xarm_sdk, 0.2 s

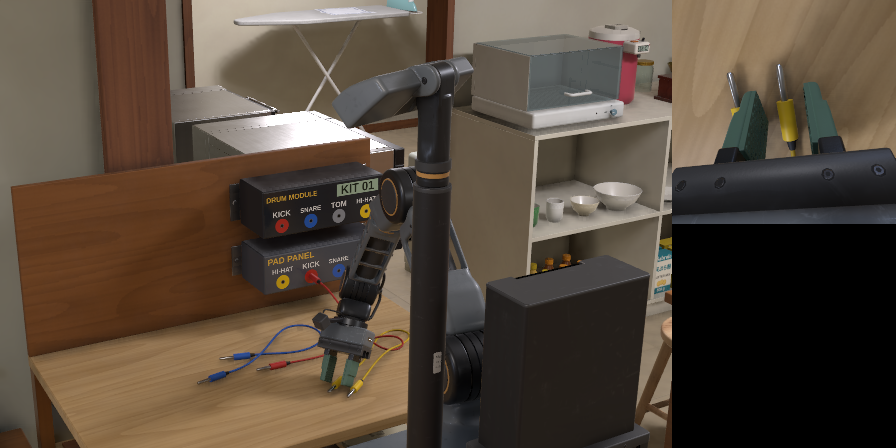R 435 32 20, -30 44 -85, 83 56 0, 34. Base. Camera -1197 964 987, 82 -47 -33, -49 -87 0
arm.set_servo_cartesian([434.6, 31.9, 20.3, -180.0, -32.3, 124.1])
arm.set_gripper_position(308)
base.move(0.0, 0.0, 0.0)

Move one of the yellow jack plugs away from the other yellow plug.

arm.set_servo_cartesian([434.9, 32.0, 20.1, -179.4, -32.1, 123.8])
arm.set_gripper_position(1)
